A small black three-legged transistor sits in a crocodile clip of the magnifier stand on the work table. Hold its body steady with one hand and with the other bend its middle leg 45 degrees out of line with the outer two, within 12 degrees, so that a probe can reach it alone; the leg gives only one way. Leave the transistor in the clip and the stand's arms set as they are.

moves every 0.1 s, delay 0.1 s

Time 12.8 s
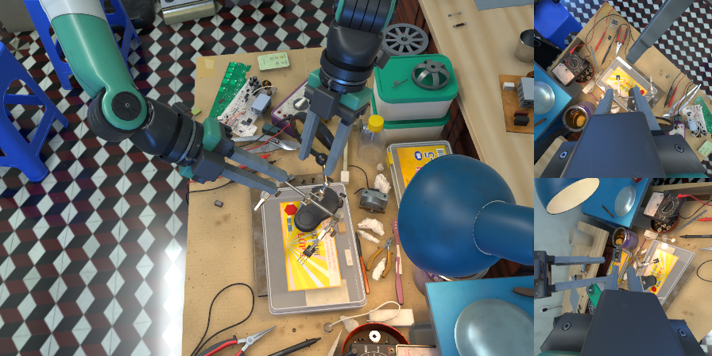C558 R493651341576565497438572468016e427568384 L507652350477593473423500564036e536562419

B523496500
B510498500
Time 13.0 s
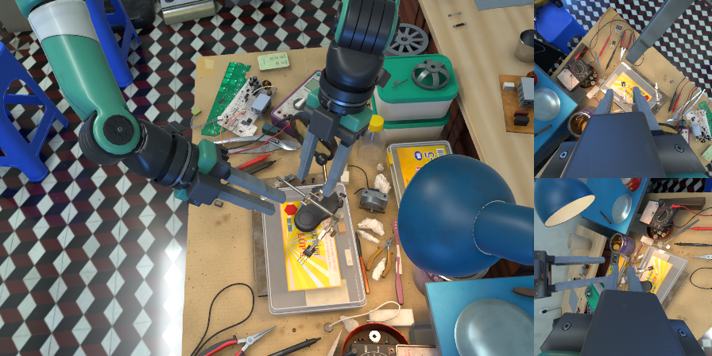C558 R492651333576565497438572468016e426568374 L506652341477593473423500564036e535562408

L500500502
hold
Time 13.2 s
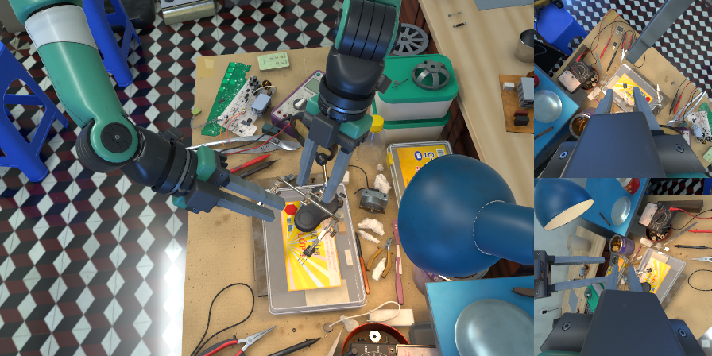C558 R492651332576565497438572468016e426568373 L506652341477594473423500564036e535562407

hold
hold
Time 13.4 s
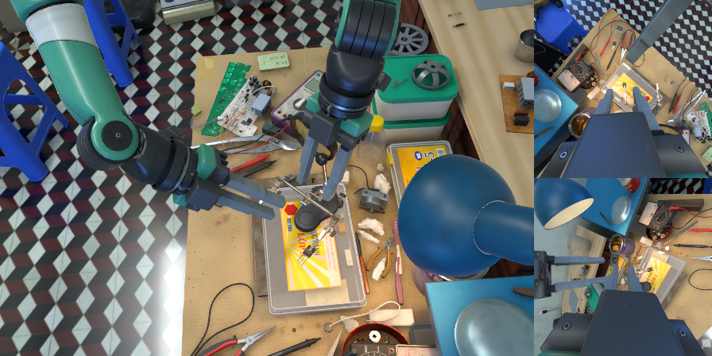C558 R492651333576565497438572468016e426568373 L506652341477594473423500564036e535562408

hold
R500501500 L500501500
R500505500e500505500 L500505500e500505500
R500511500e500511500 L500511500e500511500
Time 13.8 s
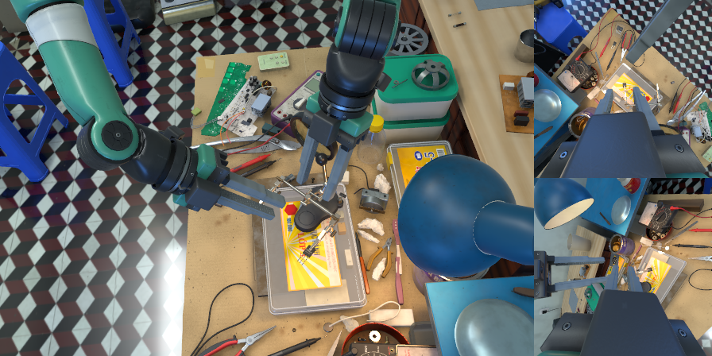C558 R492651333576565497438572468016e426568373 L506652341477593473423500564036e535562408

R500517500e500518501 L500517500e500518500
R500523500e501522499 L500523500e500522500
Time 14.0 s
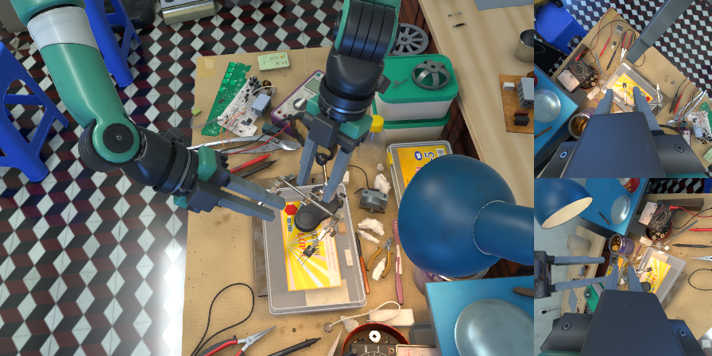C558 R492653333576565497438572468016e426570373 L506654341477593473423500564036e535564408

R500529500e502524496 L500528500e499525498
R500529499e502525496 L500529500e499526498
